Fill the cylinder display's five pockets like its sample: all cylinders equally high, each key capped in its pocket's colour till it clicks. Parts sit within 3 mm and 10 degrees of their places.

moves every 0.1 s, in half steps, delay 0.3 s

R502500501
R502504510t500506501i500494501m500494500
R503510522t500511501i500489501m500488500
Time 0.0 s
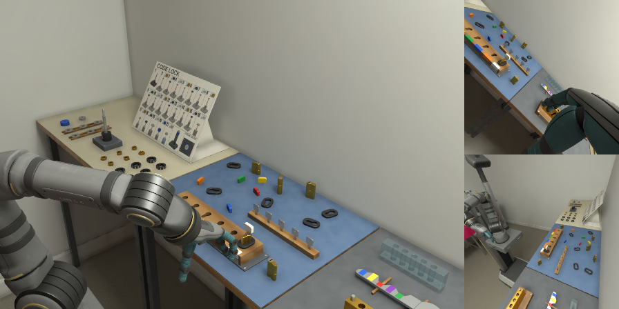C527 R493634406500600500577500563081t513490603i518589604m503590605e400594409

R504516550t500511501i500488501m500488500
R507522583t500512500i500489500m500488500
R506526614t500511500i500489500m500488500
R509530632500498500500t500512500i500489500m500488500
R508532638t500512500i500489500m500488500
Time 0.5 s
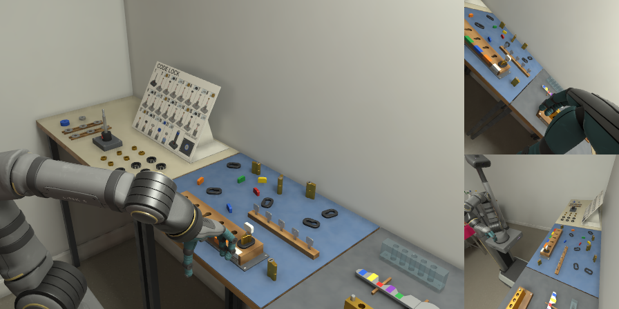C527 R493636411500600500577500563065t513500605i518577606m503578605e399594409

R509534640t500511500i500489500m500489500
R509534642t500508500i500494500m500495500
R509536642t500503500i500496500m500496500
R509536642502498500500i500497500m500499500
R509536642t500505499i500495499m500496499
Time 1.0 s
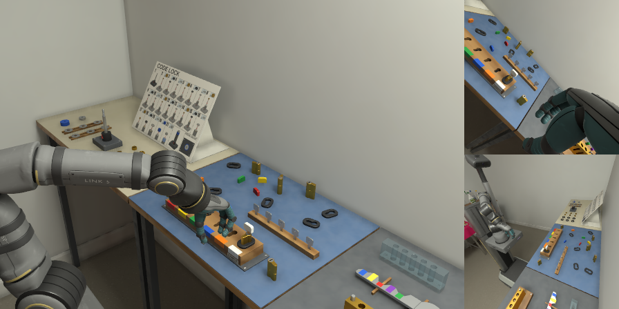C527 R495644441500600499577501564031t513517605i518560606m503560605e399594410

R509534642t500501500i500500499m500499500
R509536642t500501500i500501500
R509534642502498500500
R509532642m500501500
R511526633
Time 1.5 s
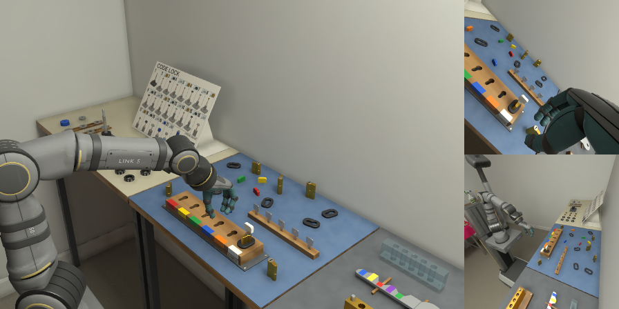C527 R497652474500600499577501564023t513521604i518556605m503557605e412591413

R510526619
R508526591
R507524560
R506516532
hold
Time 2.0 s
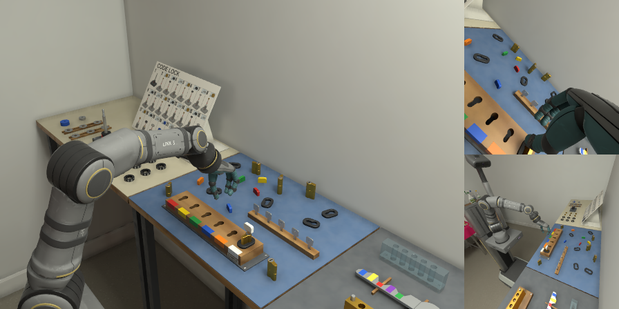C527 R498659504499600499576501565025t513521605i518558605m503558605e440594417

hold
hold
hold
hold
hold
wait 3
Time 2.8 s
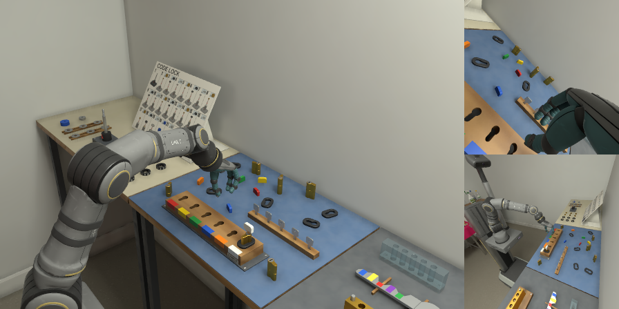C527 R499662510500600500576500565025t513521605i518558605m503558605e447597422

B505505500
B513513501
R503500503 B523522502
R503502505 B531530503
B537537503
B542542504
B545546504
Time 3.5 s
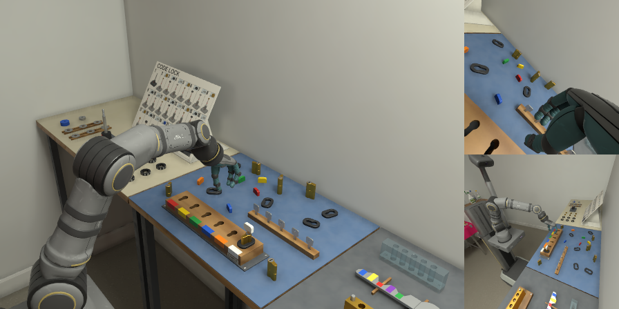C527 R499661519500600500576500565025t513521605i518558605m503558605e447597429

B547547504
B547547504
B545545504
B541541504
B536535503
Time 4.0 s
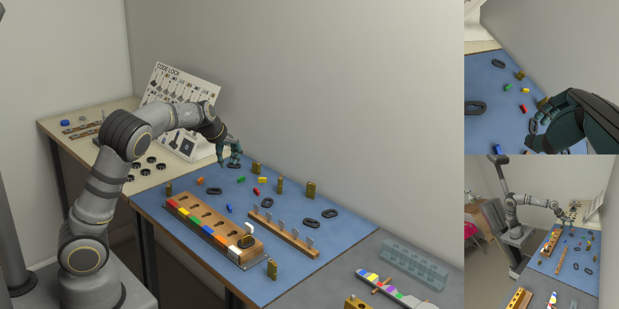C527 R501661553500600500575500566025t513521605i518558605m503558605e450597460

B529528502
B520521502
B511512501
hold
hold
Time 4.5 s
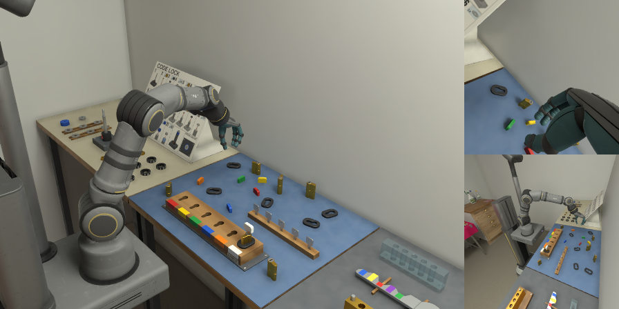C527 R502662581500600499574501567025t513521605i518558605m503558605e452597489

hold
hold
hold
hold
R502480500
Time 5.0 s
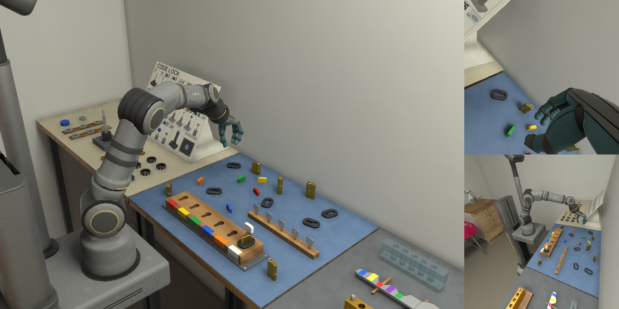C527 R502661583500600500574500567025t513521605i518558605m503558605e452597493

R502460500
R500446500
R500446498
R500446500
R502448500
R502464500
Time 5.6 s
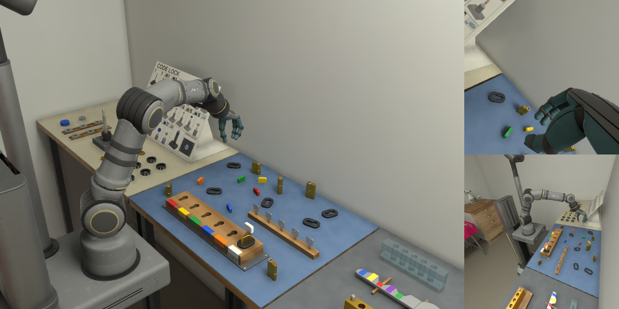C527 R502656583500600500574500567025t513521605i518558605m503558605e452597493

hold
hold
hold
hold
R504504493498500500500
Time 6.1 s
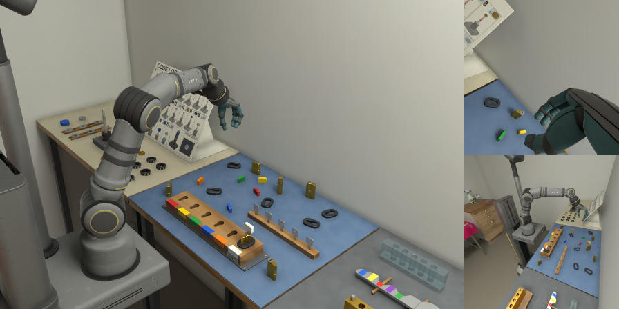C527 R502646583500600500574500567025t513521605i518558605m503558605e450596492

R515516478495498503500
R530532455491496506500
R544550431488494511500e502498485
R557564405485492514500e500496484
R565574381485492516500e499496480
R569578357490494517500e501496471
R568576338496498517500e500496467
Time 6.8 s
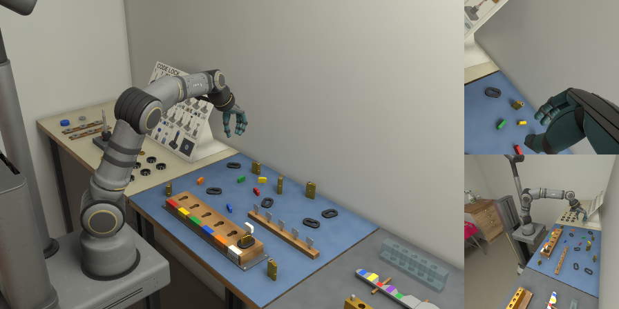C527 R506652576496600495572506569025t513521605i518558605m503558605e451596490

R565572323503500514500e497496466
R560566314508506508500e494494467
R554558307512512499500e491494465
R544550307513516493500e488494468
R532542308511520487500e486496470
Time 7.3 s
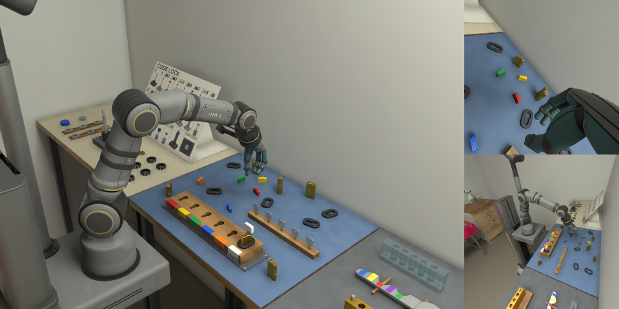C527 R520669543484598489568519571025t513521605i518558605m503558605e451595484

R520536318506524484500e485496473
R509528333503526481500e484494477
R501522355499524482500
R495518384496522484500
R493512415496516491500
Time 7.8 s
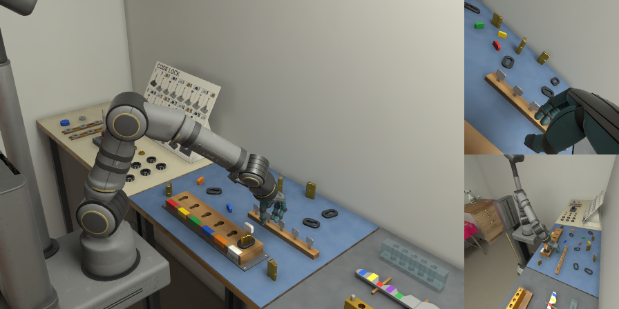C527 R530681495490600501580507560025t513521605i518558605m503558605e447594476

R494508450497510495500
R497502478
hold
hold
hold
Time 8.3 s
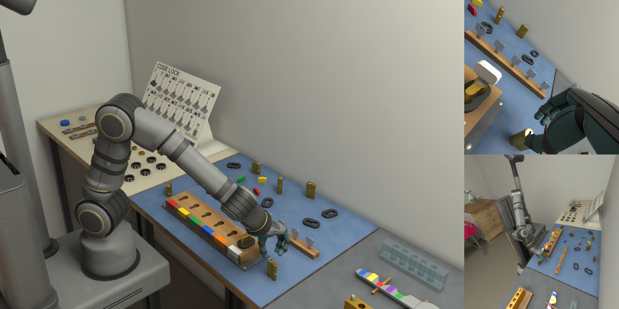C527 R529685473500600500587500549025t513521605i518558605m503558605e445593473

hold
hold
R500500502
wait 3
R502510501
R502518501
R500528502
R500528500
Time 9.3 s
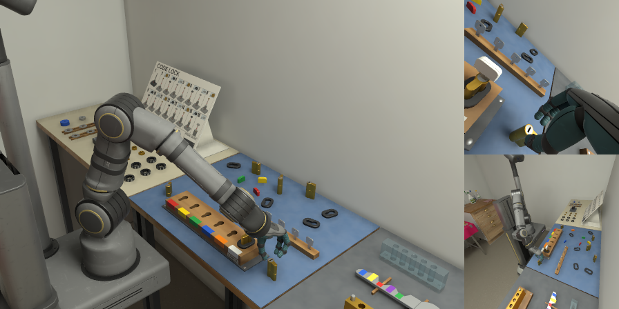C527 R529685473500600500587500548025t513521605i518558605m503558605e445593473

R500524500
R502518500
R500510502
hold
hold
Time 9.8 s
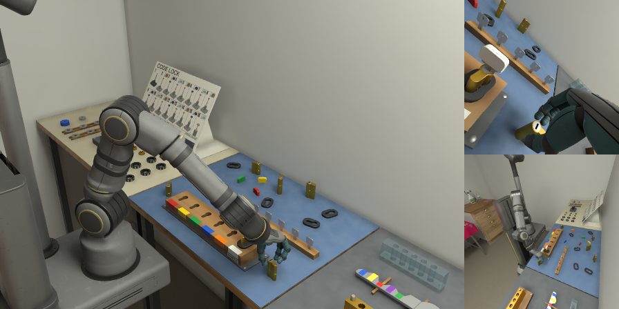C527 R529690473500600500588500548025t513521605i518558605m503558605e449594472

hold
Rt500503500i500497500m500497500
Rt500505500i500494500m500495500
Rt500505500m500495500
Rt500505500i500494500m500495500
Rt500505500i500494500m500495500
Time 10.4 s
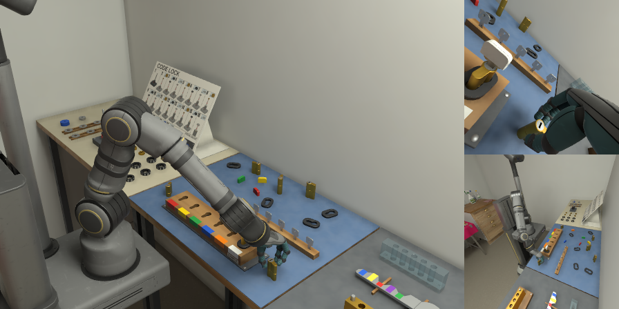C527 R529691473500600500587500548020t513523605i518555606m503556605e449594472

Rt500503500i500499500m500495500
Rt500499500m500495500
hold
Rt500507498i500493498m500499499
Rt501513497i500491498m500499499
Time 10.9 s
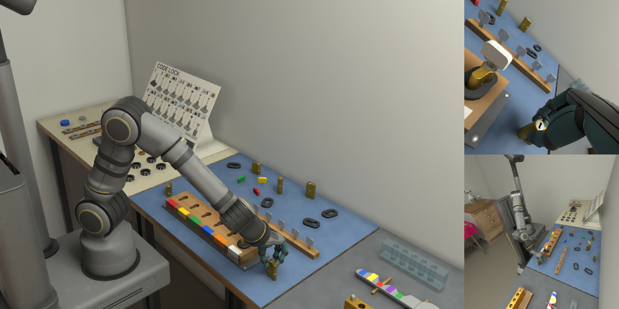C527 R529691473500600500587500548012t513526605i518552606m503549606e449594472

Rt501512497
Rt501510497i499493498m500498499
hold
R502498501t501510497e496500493
R502480501
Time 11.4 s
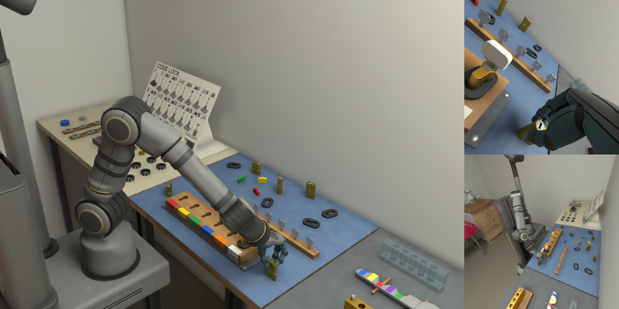C527 R529691473500600500587500548010t512527605i519550606m503549606e449594472

R502458500i499492497
R500434500
R499418502t502511497m500497498
R492408510500506500500t502512496i500491497
R481406523500512500500t502513496
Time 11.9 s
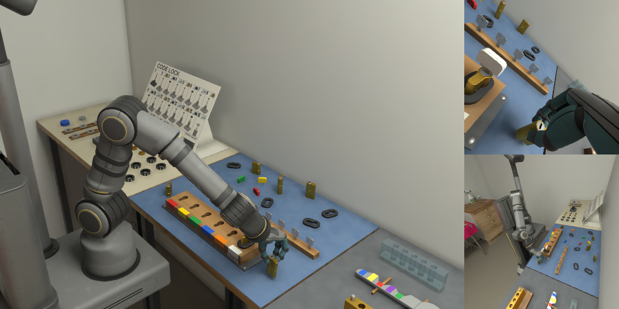C527 R529687473500600500587500548010t512527605i518550606m503549605e447594472

R459412552500526500500
R440422579498538500500
R421440603498550500500
R411458613500556498500e364526574
R408480618500560498500e373544592
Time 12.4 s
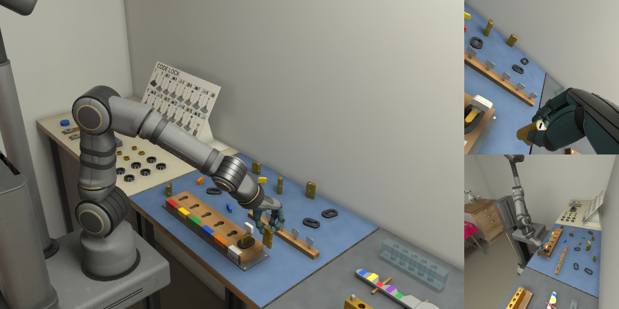C527 R524667479500600500592500539010t512527604i518550606m503549605e433591478

R406500619500562500500e384562604
R408514618498562500500e398578602
R408524616498560500500e411592595
R408532618499560502500e426598583
R408536618500560502500e444596572
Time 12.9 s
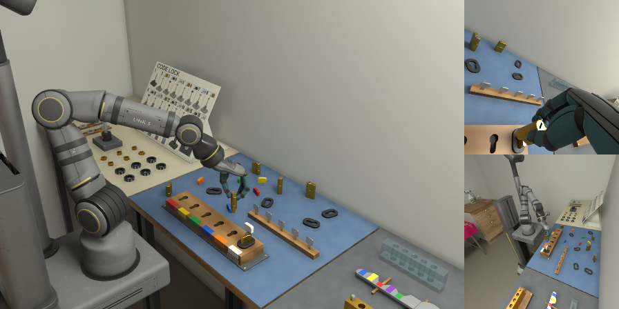C527 R503660505501600498600499495010t512527604i518550606m503549605e402597495

R409540620500560502500e462590561
R408540618500560502500e476580553
R414542608500554502500
R427540595503546503500
R448538571503534503500
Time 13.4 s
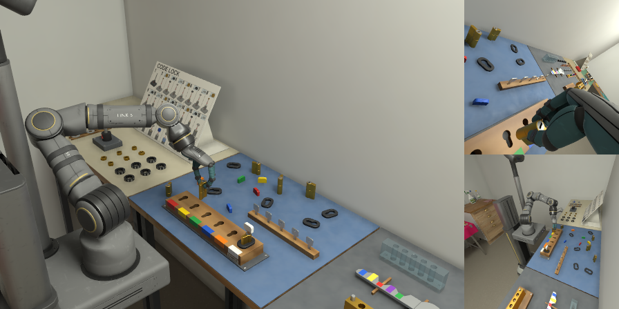C527 R482668531500600495586497450010t512527604i518550606m503549605e386619515

R465534548503522503500e511514520
R482528525e508498506
R493524512e506488499
R499514504502500501500e503488497
hold
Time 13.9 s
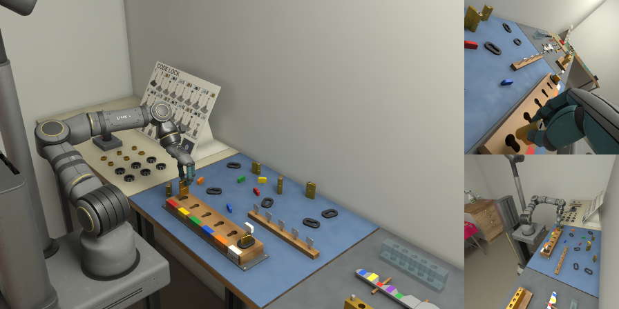C527 R468678548498600494567497426010t512527604i518550606m503549605e385631523

Rt503512497i499490497
R502498500
hold
hold
hold
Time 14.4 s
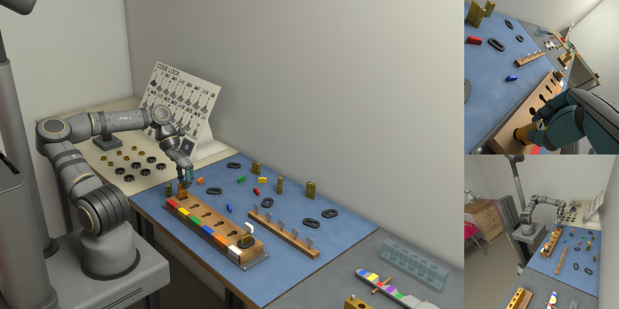C527 R468680549498600495567498426010t513527605i518550606m503549605e386629523

hold
R503498497
hold
hold
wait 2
R502502500496502501500
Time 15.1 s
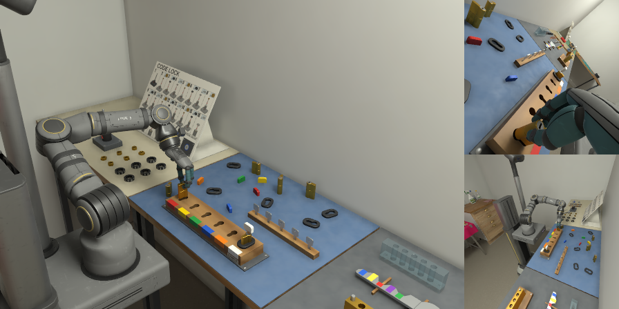C527 R468680549498600496567498426010t513527605i518550606m503549605e386629523

R502504500494502501500
R502508500494502501500
R503508497t501512496i499489496m501498500
R503510497
R502510500
R502510500
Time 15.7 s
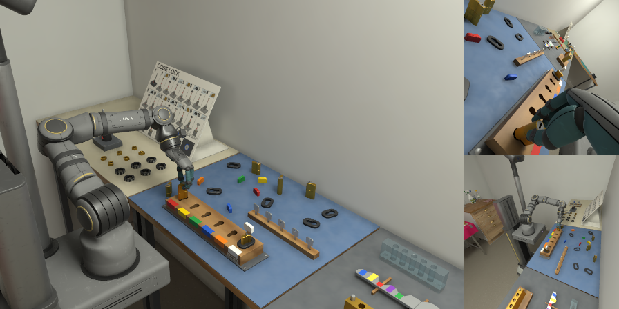C527 R468682549497600492566496425010t513527605i518550606m503549605e387630524

R502510500
R501510498
R502510500
R502510500
R502510500
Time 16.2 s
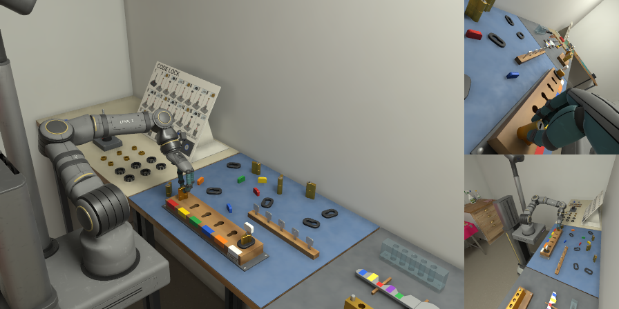C527 R468684549497600492566496425010t513527605i519550606m504549606e387631524

R502510500
R502510500
hold
hold
hold
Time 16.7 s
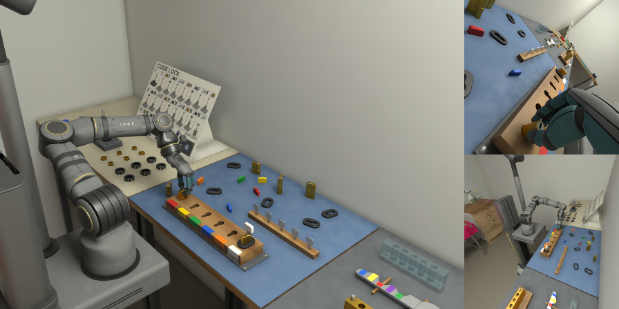C527 R468687549497600492566496425010t513527605i519550606m504549606e387632525

R501502498t501507498i499494498m500499499
Rt500501500i500499500m500499500
Rt500499500i500501500m500501500
R502502500t500499500i500502500m500502500
Rt500498500i500502500m500503500
Rt500498500i500503500m500504500
Rt500494499i500508499m500508500
Rt500496499i499507499
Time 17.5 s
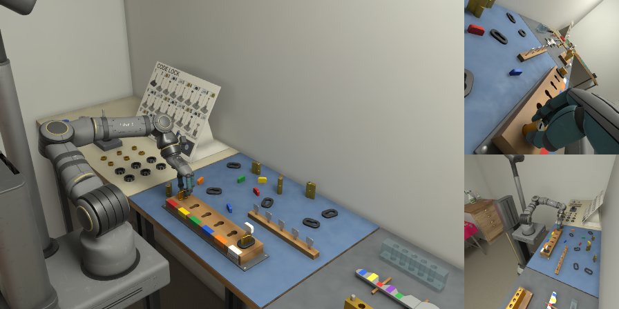C527 R468687549497600492566496425013t513525605i519551606m504550605e387632525

Rt500498500
Ri499501500
R502494500
R502482500
R502470500
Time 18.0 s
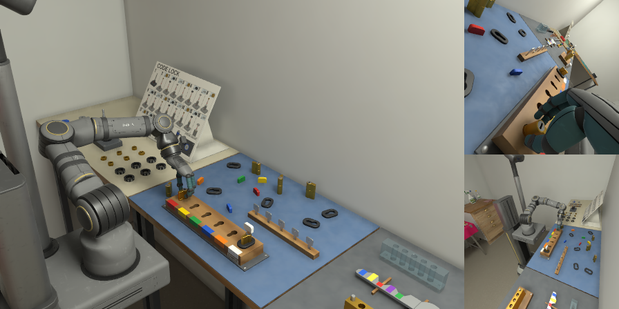C527 R468687549497600492566496425026t512520604i518559605m504558605e387632525

R503462497
R499460502500496500500
R491464513502488500500
R477476531504474499500
R457490552506454499500
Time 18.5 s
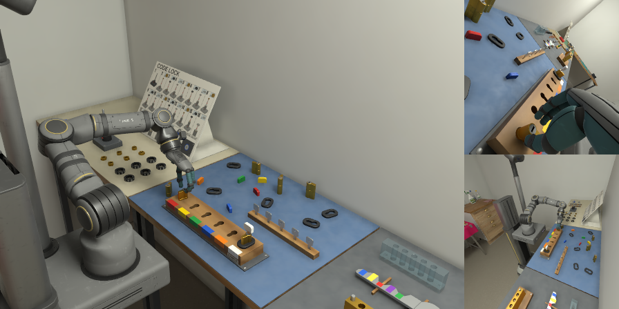C527 R468682549497600493566497425025t512520605i518558605m504559605e387630524

R444510566508440498500
R441530570510436499500
R451544560508444500500
R466544544506460500500
R480534526504476501500
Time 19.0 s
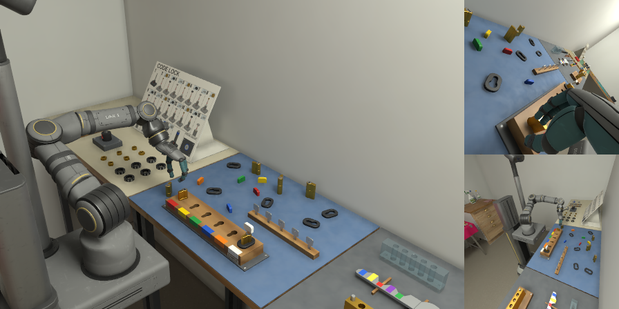C527 R458680561500600497588498453025t512520605i518558605m504559605e380628515

R492518510
hold
hold
R502500500
hold
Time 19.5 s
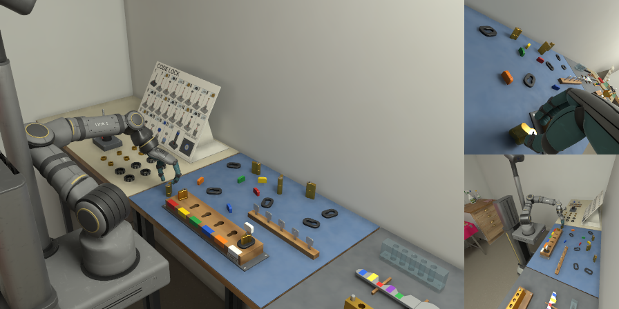C527 R453687567500600500596500471025t512520605i518558605m504559605e378628512

hold
Re507486496
Re515472494
R502502500500496500500
R504510499500492500500e507480494
R503520497500492500500
R501528498
R502528500500498500500
